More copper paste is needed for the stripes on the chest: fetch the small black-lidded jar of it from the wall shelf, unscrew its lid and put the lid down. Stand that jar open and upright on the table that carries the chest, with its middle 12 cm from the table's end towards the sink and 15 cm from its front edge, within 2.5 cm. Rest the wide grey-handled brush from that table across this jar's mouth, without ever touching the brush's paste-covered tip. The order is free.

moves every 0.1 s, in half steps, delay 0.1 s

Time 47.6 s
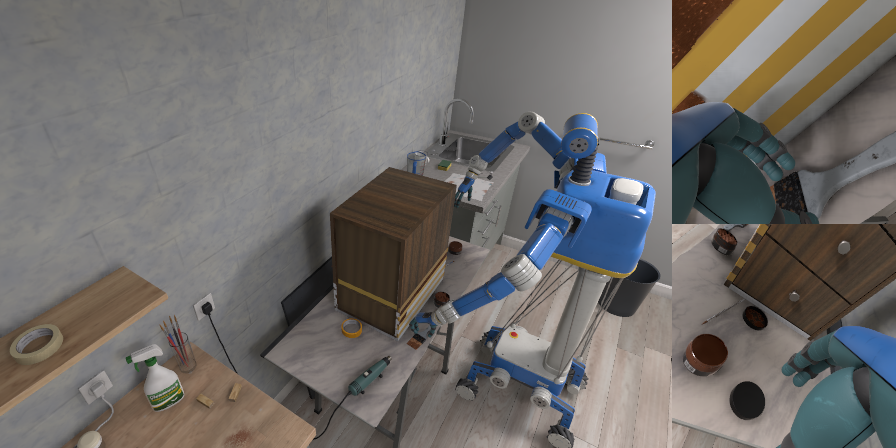C534 R671794736500600500420500441092t515493624i521600625m504600625e740684736 L588840550501600500583499444043t515482625i521425626m504425625e654728514

L514494518501524502500
L515494519501526502500
L513496516498526501500
L509502513500520500500
L507506510500512500500
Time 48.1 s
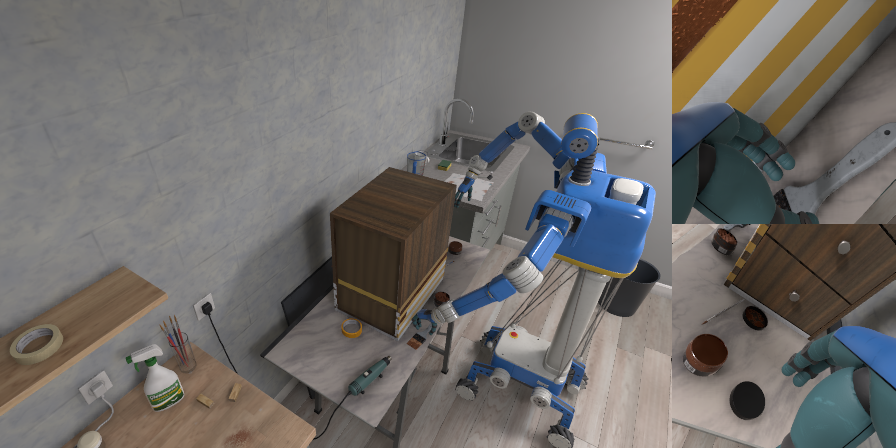C534 R671794736500600500420500441092t515493624i521600625m504600625e740684736 L590839554500600500570500428043t515482625i521425626m504425625e655730514

L505506506
hold
L502496499
hold
hold
hold
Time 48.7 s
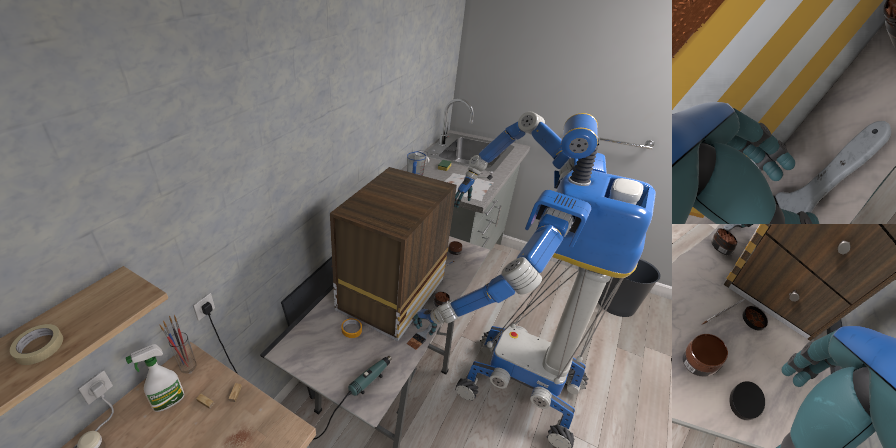C534 R671794736500600500420500441092t515493624i521600625m504600625e740684736 L591841555500600500567500426043t515482625i521425626m504425625e655731514

Lt500499500i500501500m500501500
L503502501
L503506501
L503508501
L502506499
L503506501
L503508501
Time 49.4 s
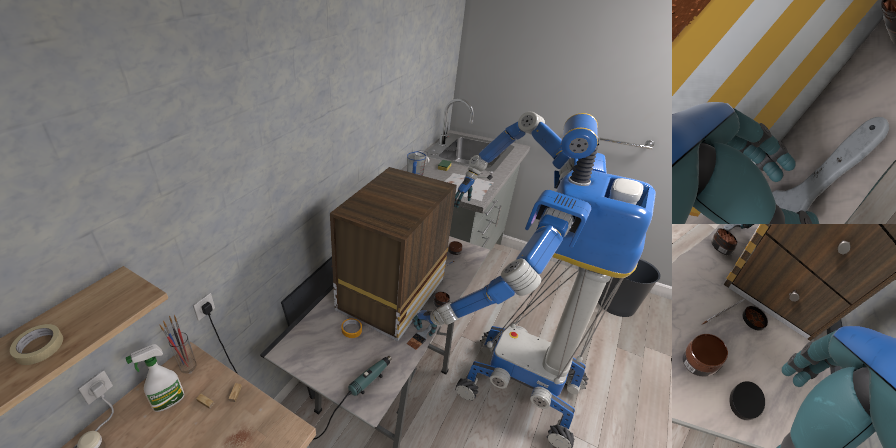C534 R671794736500600500420500441092t515493624i521600625m504600625e740684736 L591843555500600500567500426041t515481625i521425626m504425625e655733514

L503508501
L502508499
L503506501
L503508501
L503496501
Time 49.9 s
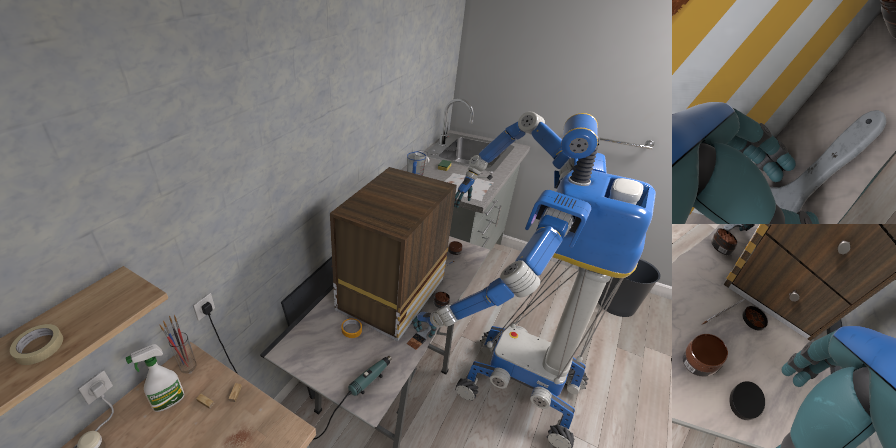C534 R671794736500600500420500441092t515493624i521600625m504600625e740684736 L591845555500600500567500426041t515482625i521426626m504426625e655735515

Lt500499500
hold
hold
hold
hold
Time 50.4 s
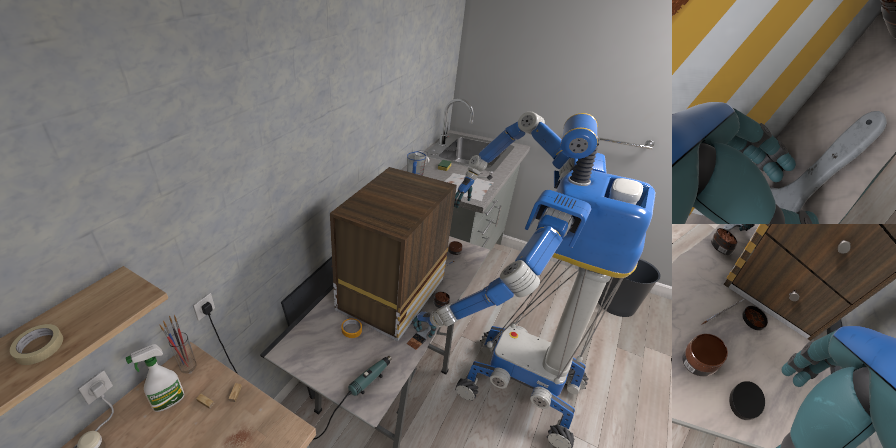C534 R671794736500600500420500441092t515493624i521600625m504600625e740684736 L591845555500600500567500426040t515481624i521426626m504426625e655735515

Lt500495500i500506500m500505500
hold
Lt500495500i500506500m500505500
Lt500495500i500506500m500505500
Lt500495500i500506500m500505500
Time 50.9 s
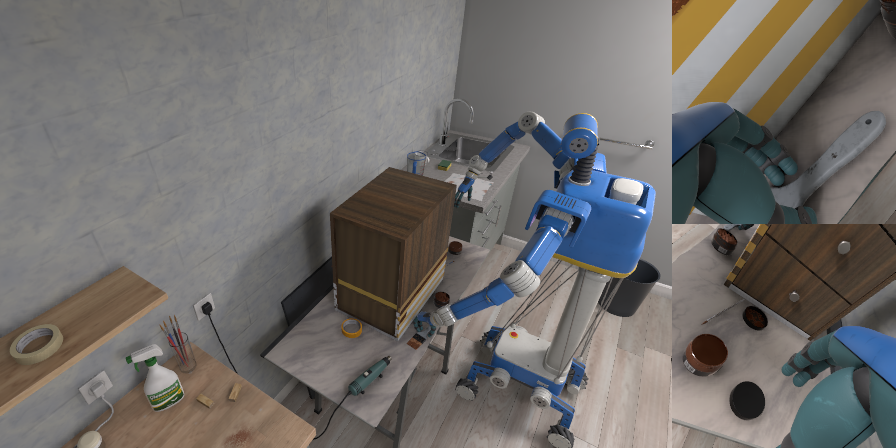C534 R671794736500600500420500441092t515493624i521600625m504600625e740684736 L591845555500600500567500426030t515477625i521432626m504431625e655735515

Lt500495500i500506500m500505500
Lt500498500i500506500m500501500
Lt500500499i500506500
Lt500497499i500502499m500502499
Lt500489498i500505498m500504499
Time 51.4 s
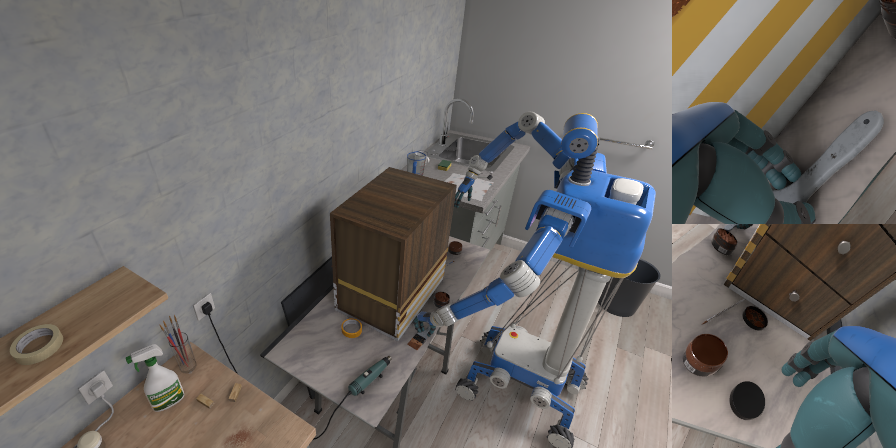C534 R671794736500600500420500441092t515493624i521600625m504600625e740684736 L591845555500600500567500426023t515475625i521440626m504434626e655735515

Lt501482496i500508497m500506498
Lt502479494i499511496m500507497
Lt501481494i499511496
Li499512496m500508497
hold
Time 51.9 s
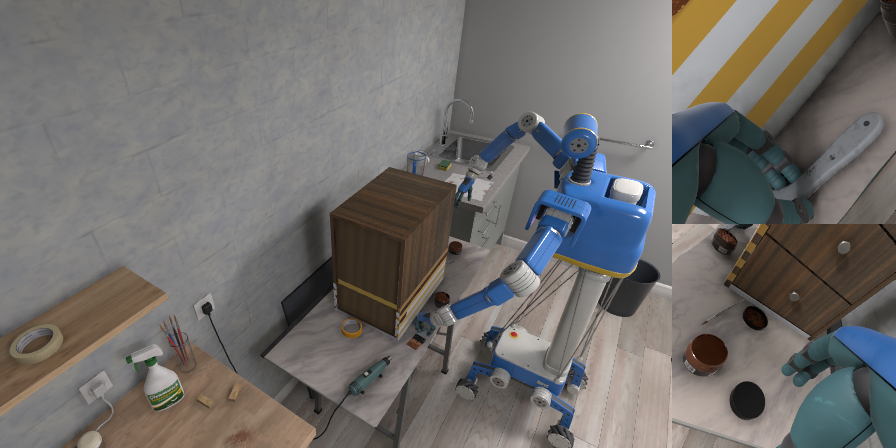C534 R671794736500600500420500441092t515493624i521600625m504600625e740684736 L591845555500600500567500426018t516471624i521440625m504435625e655735515

hold
L504486500
L504472500500498500500
L505456504
L507442510501498502500
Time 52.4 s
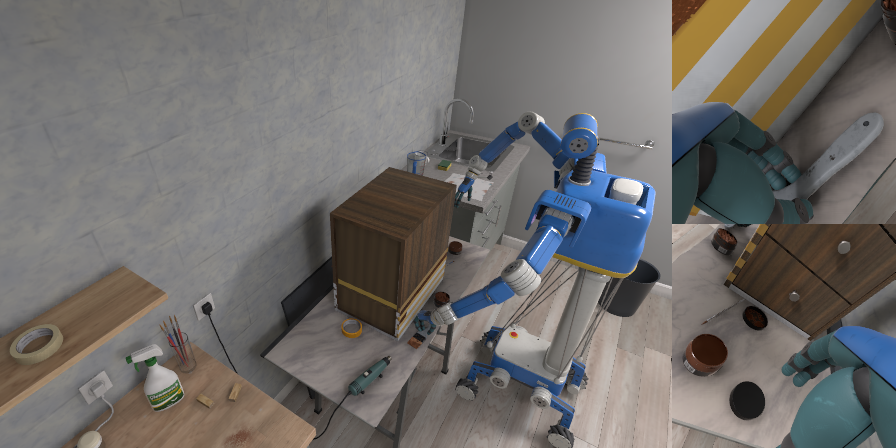C534 R671794735500600500420500441092t515493624i521600625m504600625e740684736 L591841555500600500568500427018t516471624i521440625m504435625e655730514

L514426518500496500500
L522416529500496500500
L539430554500496500500
L556458577
L563478587
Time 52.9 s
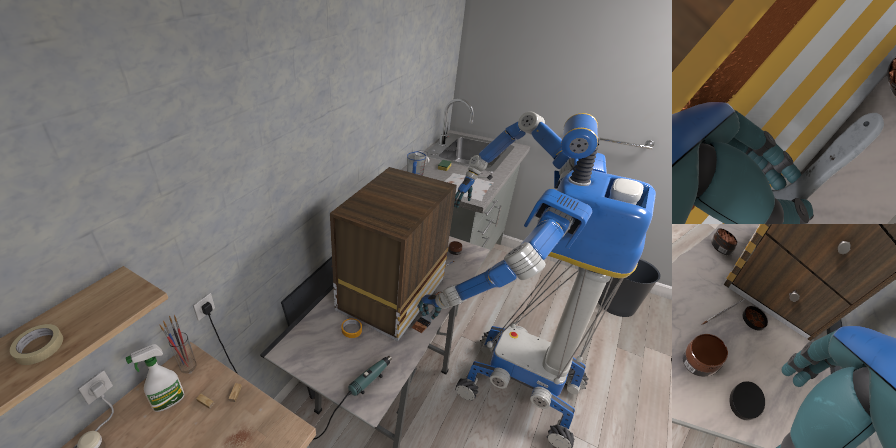C534 R671794736500600500420500441092t515493624i521600625m504600625e740684736 L598825566500600500570500429018t516471624i521440625m504435625e653712515

L566488588
L568496588
L569496590502498499500
L569496590
L568494591
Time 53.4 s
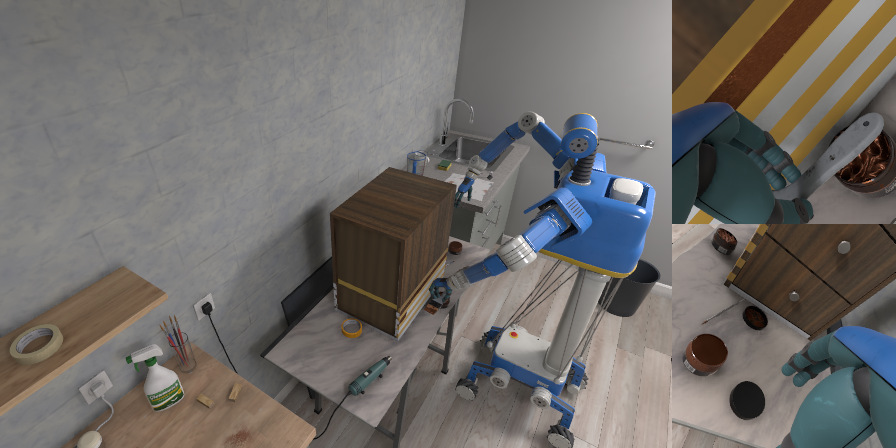C534 R671794736500600500420500441092t515493624i521600625m504600625e740684736 L613824586500600501571501430018t516471624i521440625m504435625e648711519

L568496591
L568496591
L567496589
L567494589
L568494591500498500500
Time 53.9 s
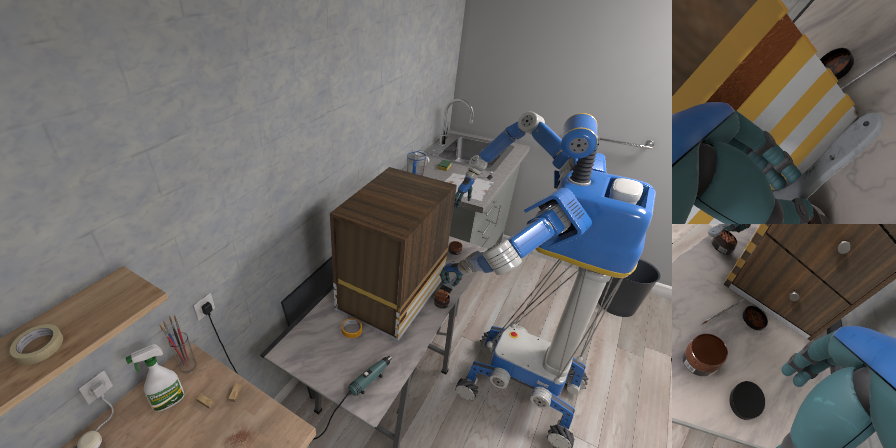C534 R671794736500600500420500441092t515493624i521600625m504600625e740684736 L631824612500600501571500430018t516471624i521440625m504435625e640724529

L568496591
L565496590
L568496591e473566586
L567494589
L567494589
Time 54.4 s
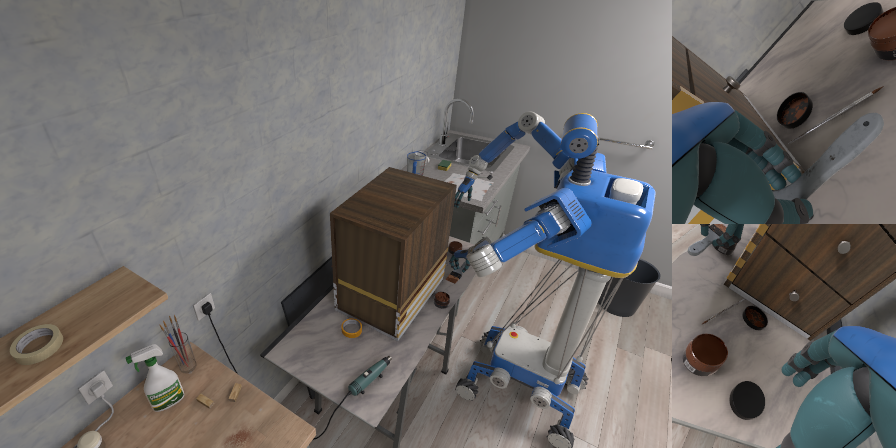C534 R671794736500600500420500441092t515493624i521600625m504600625e740684736 L648823636500600500572500430018t516471624i521440625m504435625e633741549

L567496589500498500500e494564602
L566496592e501560610
L558496594e510552610
L549498599e516546609
L533500602e519532605
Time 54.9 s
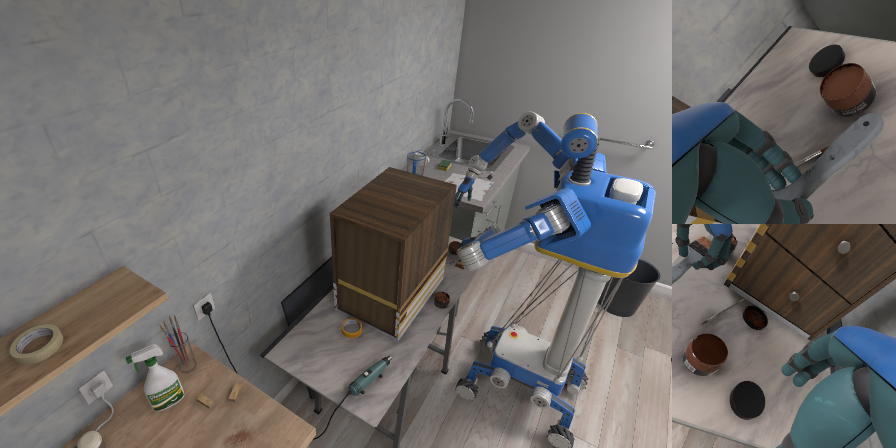C534 R671794736500600500420500441092t515493624i521600625m504600625e740684736 L662823657500600500572500431018t516471624i521440625m504435625e633754570

L521502606t500482495e521522602
L504502608e522512594
L491502608e523506587
L481504602e524500580
L477504600e525496575
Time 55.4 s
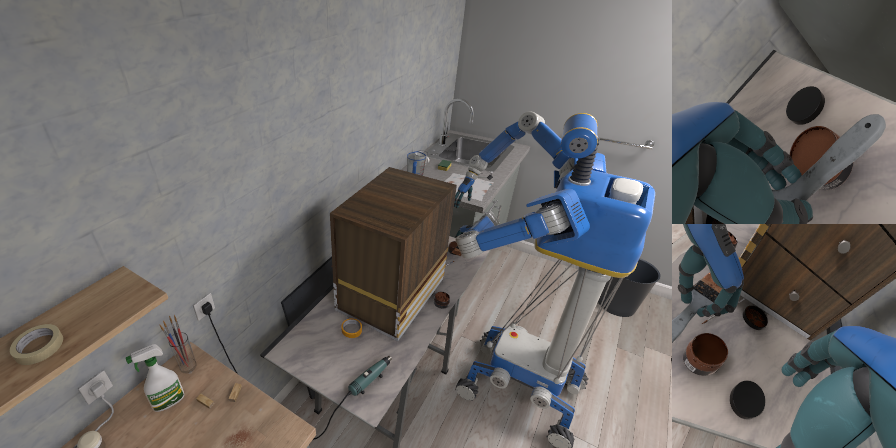C534 R671794736500600500420500441092t515493624i521600625m504600625e740684736 L663825688500600500572500431018t515471624i521441625m504435625e640759600

L480510583e526498563
L485514562
L492524531
L497530511
L499528498
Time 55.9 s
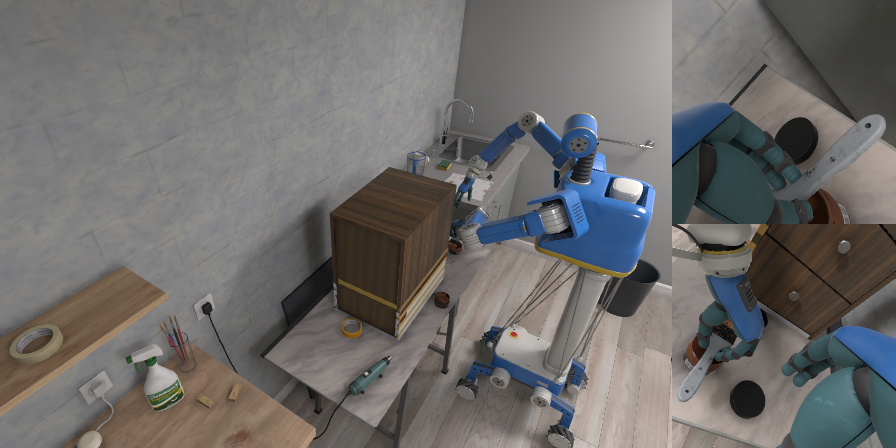C534 R671794736500600500420500441092t515493624i521600625m504600625e740684736 L660831702500600500572500431018t515471624i521441625m504435625e645761610

L500518496
L500508496
hold
hold
hold
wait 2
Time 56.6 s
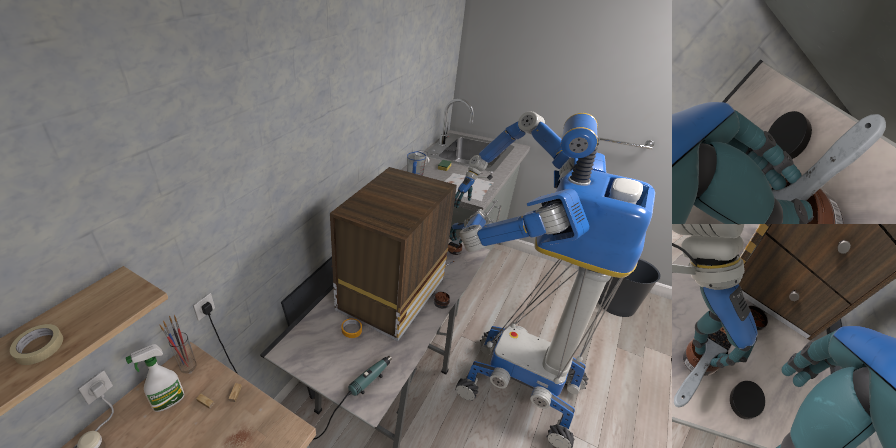C534 R671794736500600500420500441092t515493624i521600625m504600625e740684736 L660833702500600500572500431018t515471624i521441625m504435625e646762610

L497496495500498500500
hold
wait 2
L501498497
L501500497t501486496i500508497m501506498
L501500497t500495499i500503499m500502499
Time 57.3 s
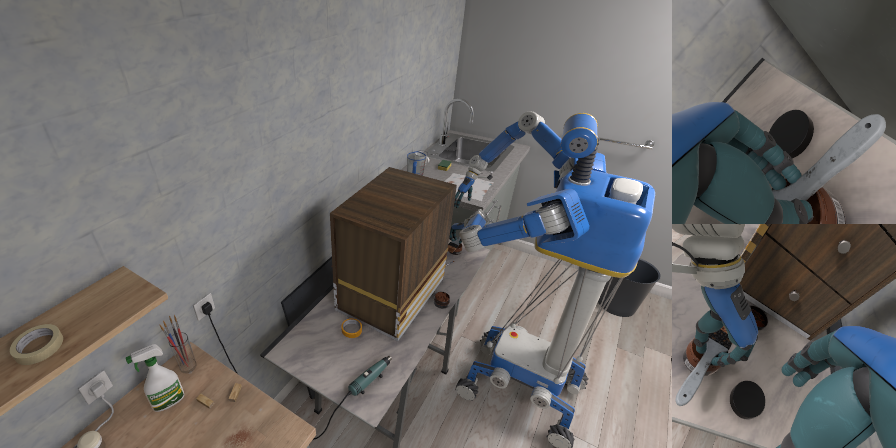C534 R671794736500600500420500441092t515493624i521600625m504600625e740684736 L659834702500600500573500431018t515472624i521441625m504435625e646762610

Lt500501500i500499500m500499500
L501498497t500503500i500497500m500497500
Lt500505500i500495500m500495500
Lt500512500i500483500m500487500
Lt500509500i500486500m500491500
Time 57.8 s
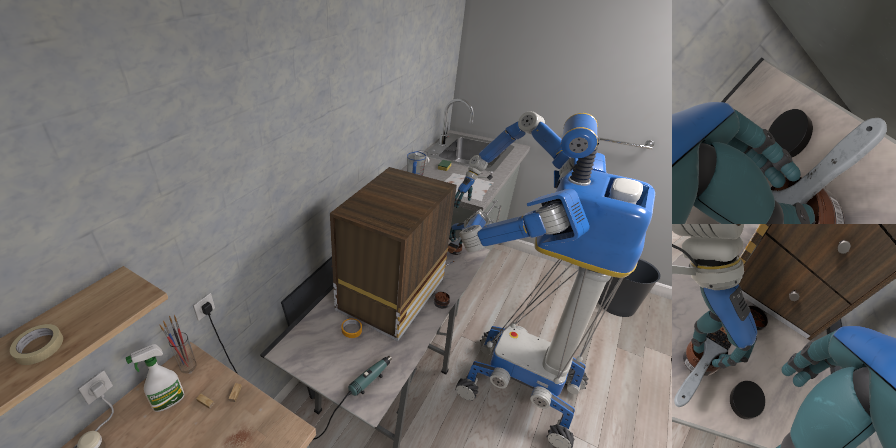C534 R671794736500600500420500441092t515493624i521600625m504600625e740684736 L660834702500600500573500431032t514478625i521433626m504428626e646762610

Lt501505500m500495500
hold
hold
L501494497
L501486497
L501474497
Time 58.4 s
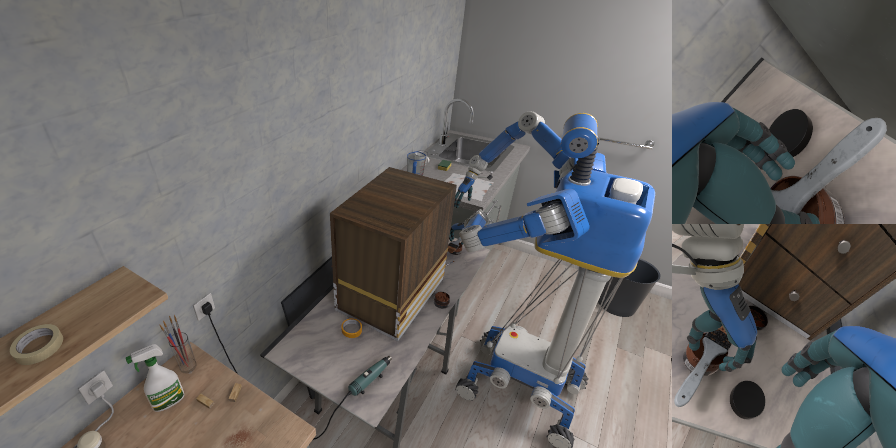C534 R671794736500600500420500441092t515493624i521600625m504600625e740684736 L660833702500600500573500431044t515483625i521424625m504423625e646762609

L499462498e488480502
L498448496e483474502
L500430491e476468497
L502416481t500504500i500495500m500496500e472466490
L504420455e466468470
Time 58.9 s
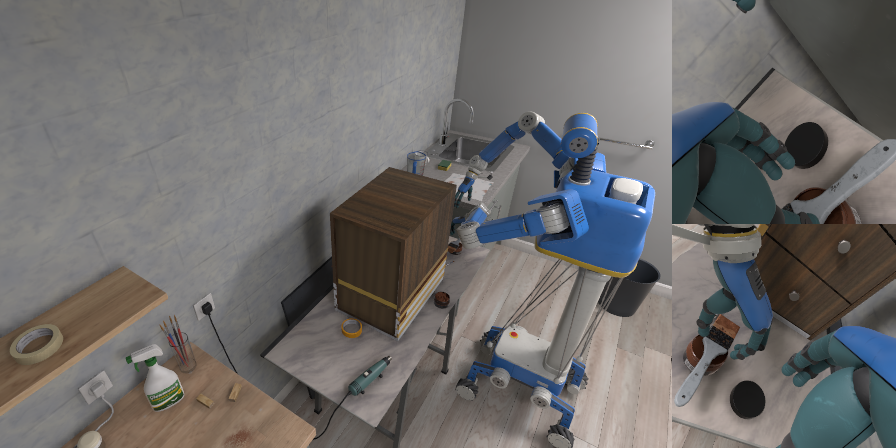C534 R671794736500600500420500441092t515493624i521600625m504600625e740684736 L660819700500600500573500431046t515484625i521423625m504423625e641756608

L505434427t500505500i500495500m500495500e463474447
L508450406t500506500i500494500m500494500e465482433
L507458400e468484426
L506466407t500507500i500493500m500493500e475486430
L506472416e481486438
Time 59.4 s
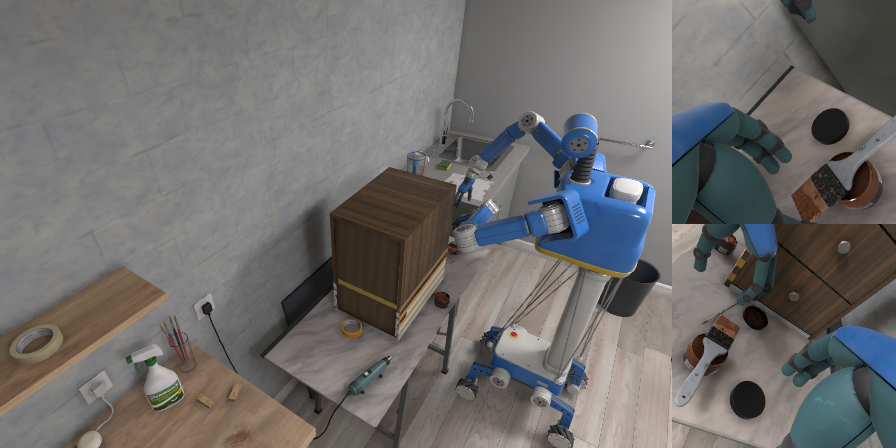C534 R671794736500600500420500441092t515493624i521600625m504600625e740684736 L661807681500600501573501431061t515491625i521415625m504415626e634751596

L505480436t500505500i500495500m500495500e487488453
L505486457
L502492478
hold
L501498497
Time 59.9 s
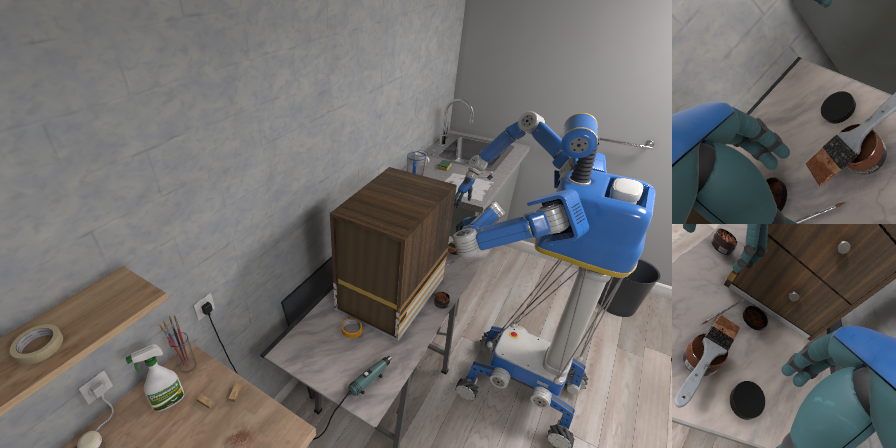C534 R671794736500600500420500441092t515493624i521600625m504600625e740684736 L662803669500600500573500431072t515496625i521409625m504409626e631749584

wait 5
L500498500
hold
L502498499
hold
hold
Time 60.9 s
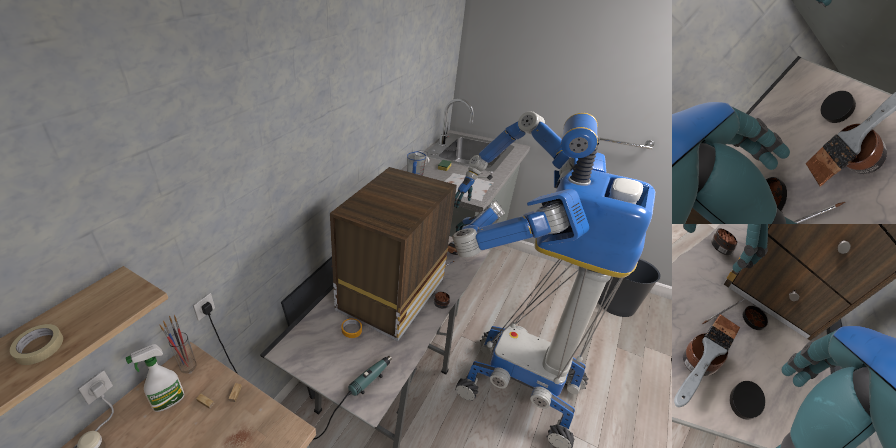C534 R671794736500600500420500441092t515493624i521600625m504600625e740684736 L662803670500600500573500431072t515496625i521409625m504409626e631749585

hold
hold
hold
hold
hold
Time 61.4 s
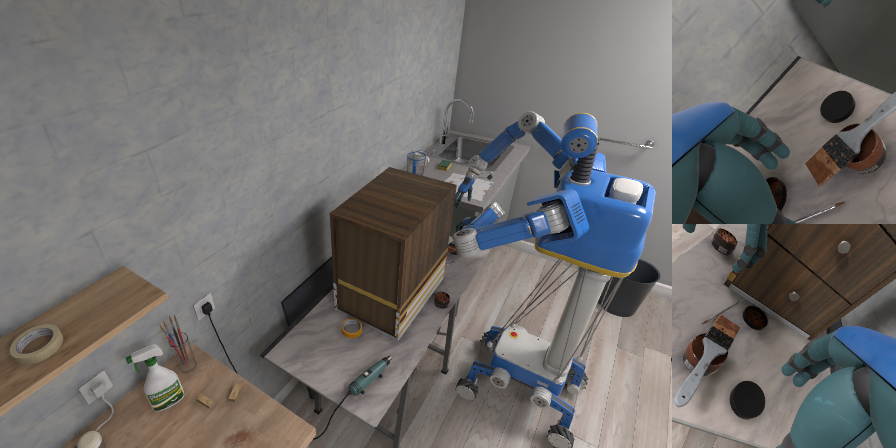C534 R671794736500600500420500441092t515493624i521600625m504600625e740684736 L662803670500600500573500431072t515496625i521409625m504409626e631749585

done
